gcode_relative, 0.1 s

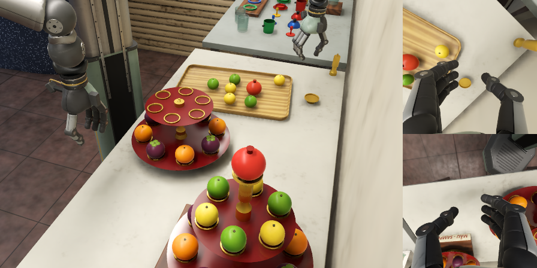R 418 -283 985, -1 0 -100, -54 84 0, 44, tips 0 -31 145, 23 29 146, 0 30 146, -23 29 146. L 392 593 944, 1 -1 -100, 43 90 -1, 44, tips 0 32 145, 23 -30 147, 0 -30 147, -23 -30 147. Base. Camera 1198 -473 1585, -63 45 -63, 58 82 0

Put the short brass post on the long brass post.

T1 G91 G1 X0.0 Y0.0 Z0.0 A0.0 B0.0 C0.0 S43.9
T2 G91 G1 X0.6 Y7.6 Z0.1 A-0.1 B0.1 C4.2 S44.1
